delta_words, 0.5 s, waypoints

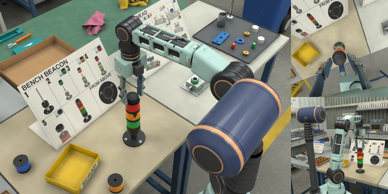R -51 844 856, 0 100 0, 77 0 64, 60. Base. Camera 1100, 0 71 71, 100 0 0

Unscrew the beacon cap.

R up 3 cw 59 tipleft 1 B500500500
